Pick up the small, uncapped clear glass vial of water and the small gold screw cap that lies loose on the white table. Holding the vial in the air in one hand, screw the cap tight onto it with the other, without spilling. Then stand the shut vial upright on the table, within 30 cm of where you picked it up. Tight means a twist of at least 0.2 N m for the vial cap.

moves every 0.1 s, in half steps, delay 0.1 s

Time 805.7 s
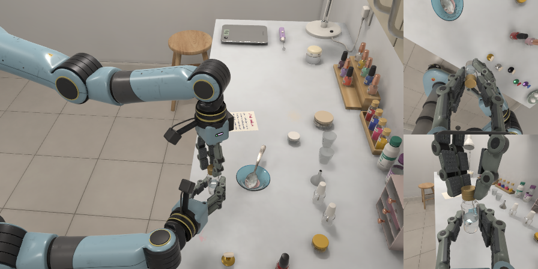C544 R503677388548516586588492453026e396665339 L502661389503600491545491411023e427620420

L498498501501544496500
L496498501502570494500
L498500501502596492500
L498500501503608490500
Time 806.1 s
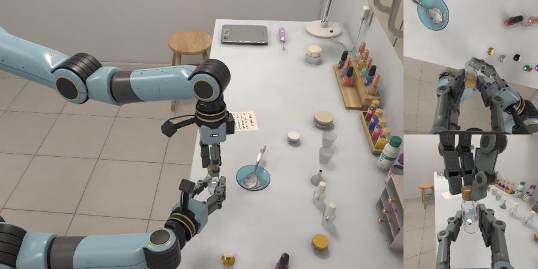C544 R503677388548516586588492453026e396665339 L502661389503600491509491401023e427620420

L498500501503610490500
L496500501503610490500
L496500501503610490500
L498500501503612490500
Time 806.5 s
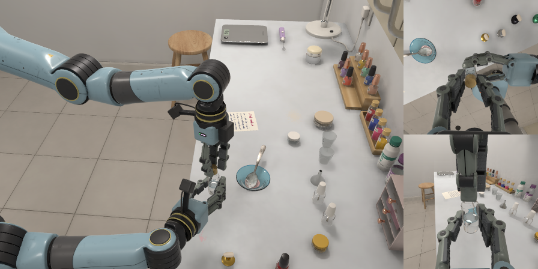C544 R503677388548516586588492453026e396665339 L502661389503600491445494417023e426620420

L498500501502612492500
L498500501502610492500
L497500503503610490500
L497500503503610490500
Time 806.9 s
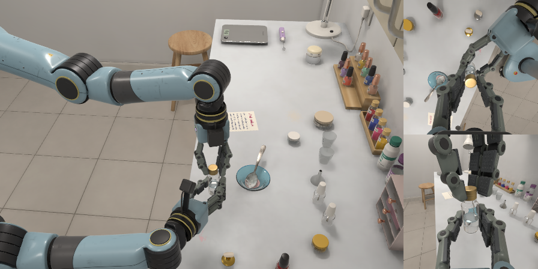C544 R503677388548516586588493453026e396665339 L502661389503600491401502489023e427620420

L497500503503610490500
L498500501503610490500
L498500501503598490500
L499500502502560494500
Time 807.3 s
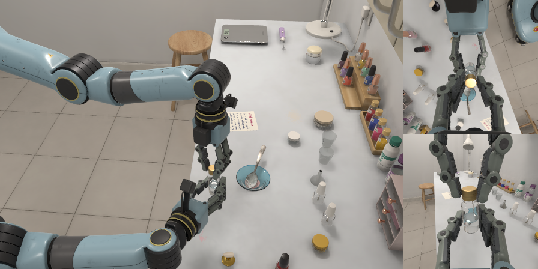C544 R503677388548516586588493453026e396665339 L502661389502600490422508562023e427620420

hold
hold
L499498502501536496500
L498500501502572492500
